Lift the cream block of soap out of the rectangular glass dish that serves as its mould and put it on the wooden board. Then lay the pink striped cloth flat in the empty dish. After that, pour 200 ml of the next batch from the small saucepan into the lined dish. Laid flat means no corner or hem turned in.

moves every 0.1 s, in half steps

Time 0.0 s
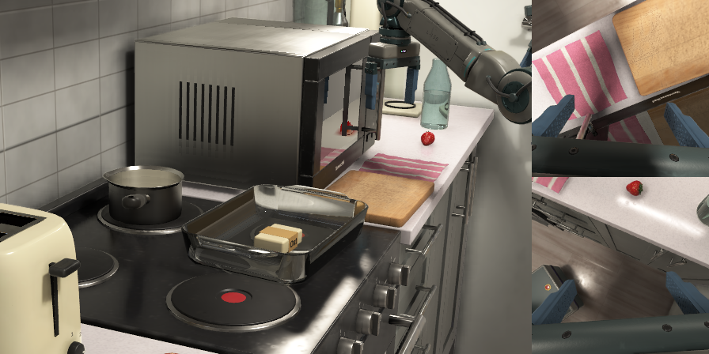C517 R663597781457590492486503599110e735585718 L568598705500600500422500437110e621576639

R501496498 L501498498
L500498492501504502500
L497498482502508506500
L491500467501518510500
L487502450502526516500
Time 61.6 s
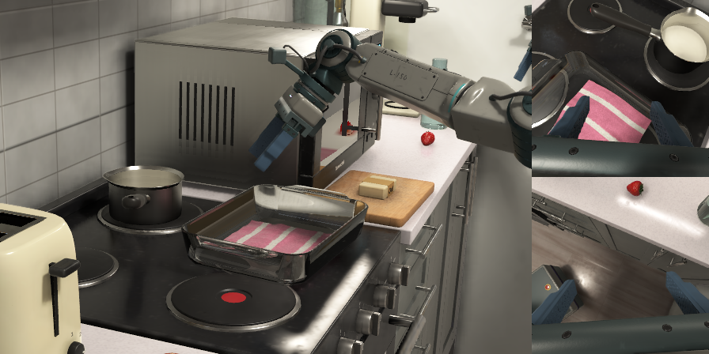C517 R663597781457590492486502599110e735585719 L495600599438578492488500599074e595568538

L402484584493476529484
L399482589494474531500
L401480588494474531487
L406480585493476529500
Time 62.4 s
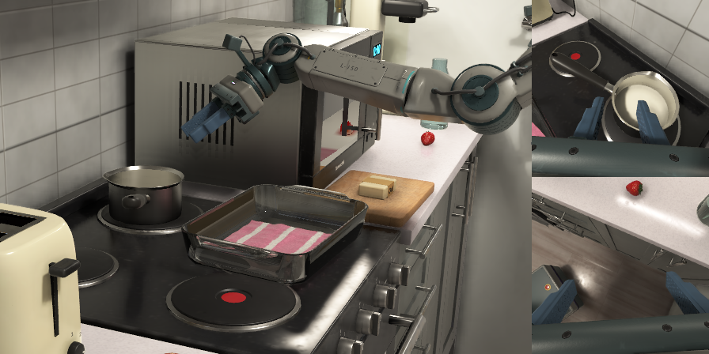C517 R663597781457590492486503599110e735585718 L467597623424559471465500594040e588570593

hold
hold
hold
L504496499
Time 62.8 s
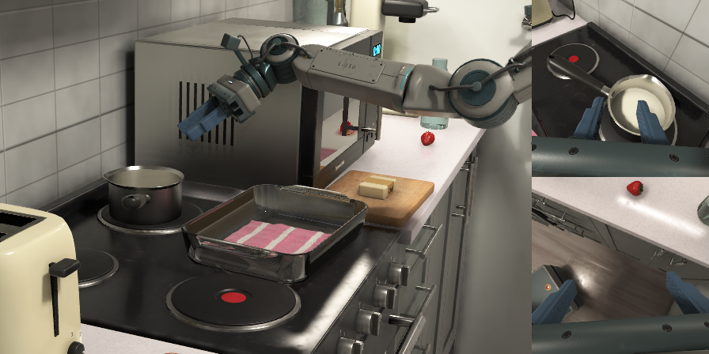C517 R663597781457590492486502599110e735585718 L466596623424558471464500593040e588569596

hold
hold
R502502499 L504494499
R502506499e496506501 Le498502507
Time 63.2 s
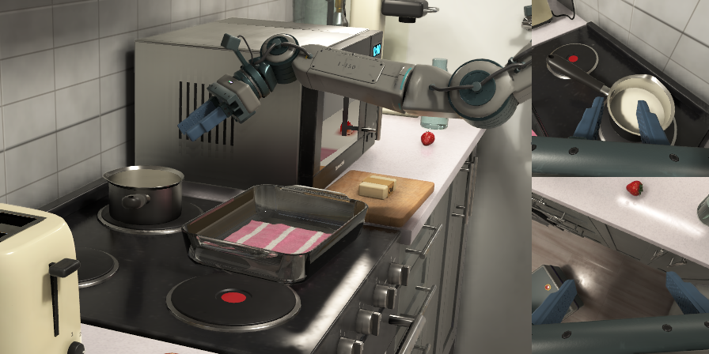C517 R663597781457590492486503599110e735585718 L466596624424558471464500593040e588569596

R504512499e496512501 L503494497e497508505
R504516499e497518503 Le495514505
R502522499e497522503 Le495518505
R502526499e497528503 Le495520503
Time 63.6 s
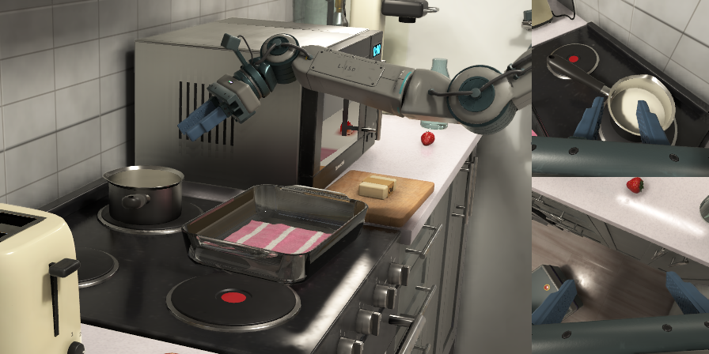C517 R663601781457590492486502599110e735588718 L466596623424558471464500593040e588571595

R502532499e496532501 Le493524504
R504536499e496536501 Le493528504
R504540499e496542501 Le493530504
R504544499e497546503 Le491534504
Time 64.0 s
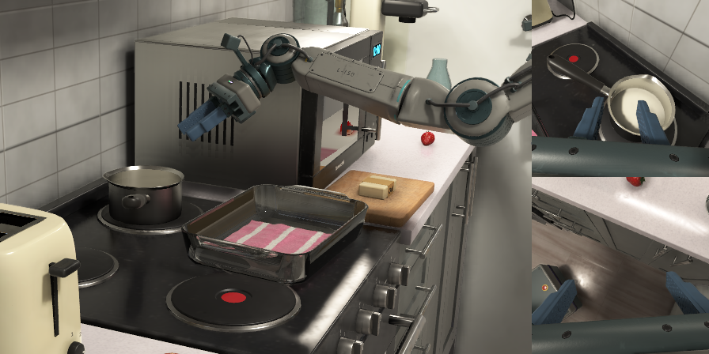C517 R663607781457590492486502599110e735594718 L466596623424558471464500593040e587576595

R504548499e497548503 Le491536506
R502552499e496550501 Le489536507
R502554499e496552501 Le489536507
R502556499e496554501 L504494499e490536509
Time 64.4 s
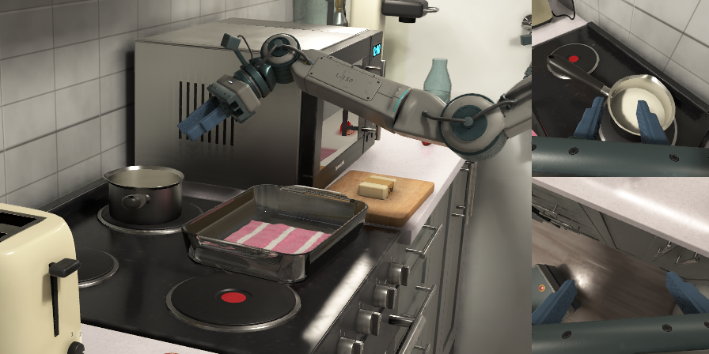C517 R662616781457590492486503599110e735602718 L466596623424558471464500593040e585582595

R504556499e498554501 Le490536509
R504558499e498554501 Le490534509
R504558499e498554501 Le490534511
R502558499e498554501 Le490534511
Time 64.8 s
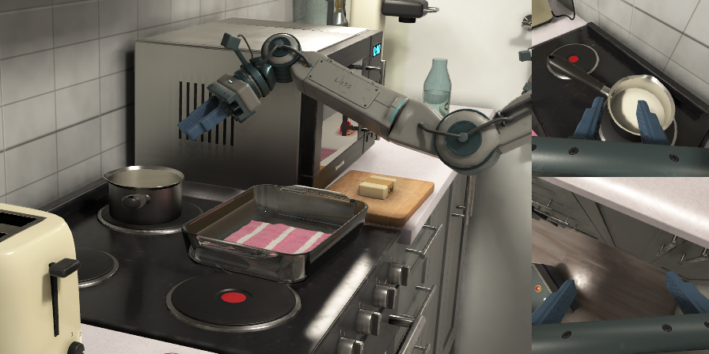C517 R663624781457590492486502599110e735611718 L466596623424558471464500593040e584589595

R502558499e498554501 Le488532511
R502554499e496552501 Le489532513
R504554499e496552501 Le489532513
R504550499e497552503 Le489532513
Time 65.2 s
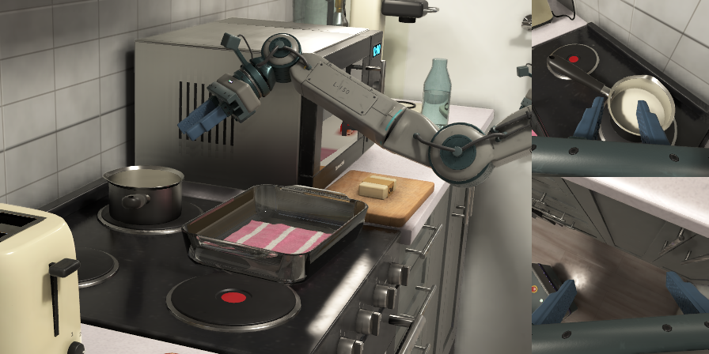C517 R663635781457590492486502599110e735621718 L466596623424558471464500593040e582594596

R504548499e497552503 Le490530515
R502546499e497552503 L504498499e490530515
R502542499e495550503 Le490528515
R502538499e495544503 Le491526515
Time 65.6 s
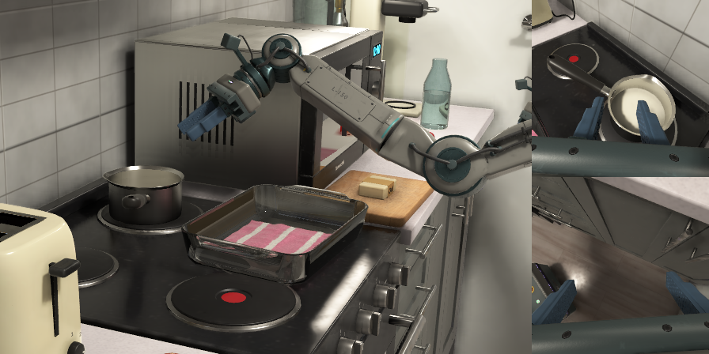C517 R663643781457590492486503599110e735629718 L466596623424558471464500593040e580600597

R502534499e497538503 Le493520514
R502528499e497530503 Le495514512
R502524499e498524501 Le497512511
R504518499e498518501
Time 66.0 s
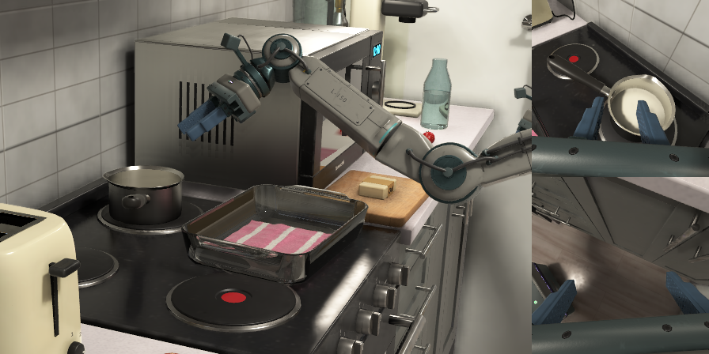C517 R662647781457590492486503599110e735635719 L466596623424558471464500593040e579603598

R502514499e498514501 L502498499
hold
R502504499
hold
L504496499
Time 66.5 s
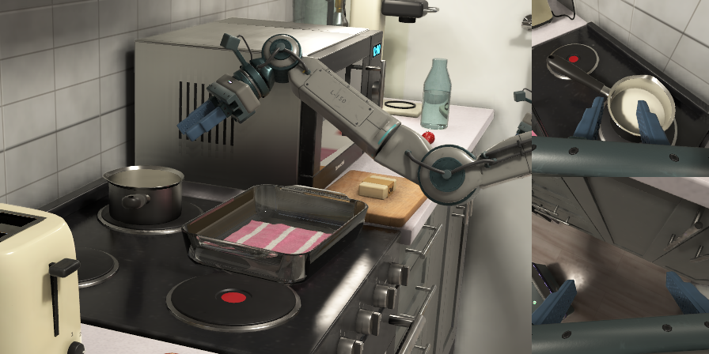C517 R662649781457590492486502599110e735637719 L466596623424558471464500593040e579604599

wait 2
L496506493500496500500
L486518485498492501497
L470534473498484501500
L459550461498478501500
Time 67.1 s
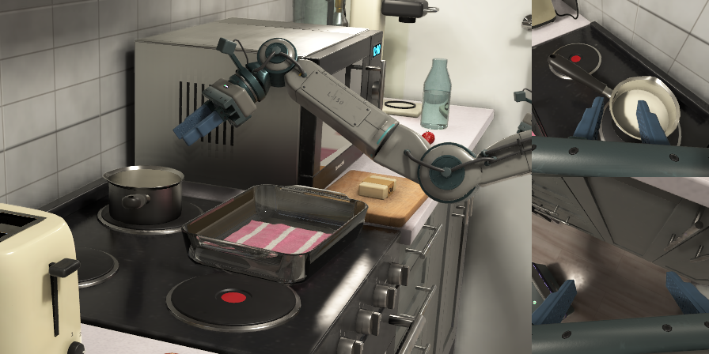C517 R663649781457590492486502599110e735637719 L464599621425557467460500592037e579603600

L451556455500474500500
L451556455500474500500
L461544463501480502500
L474532474501486502500
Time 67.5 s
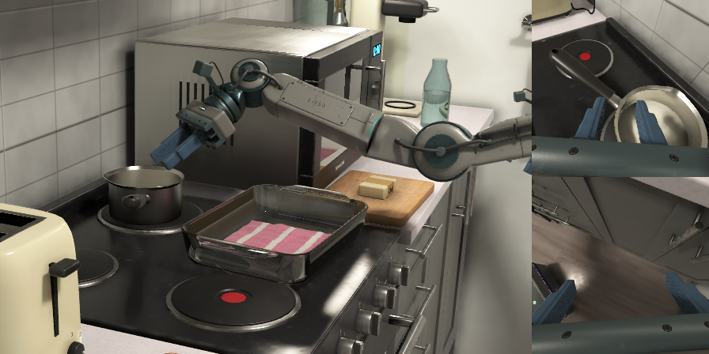C517 R662650781457590492486502599110e735637718 L455608615430557457448500585037e576593604

hold
L498504492500496500500
hold
hold
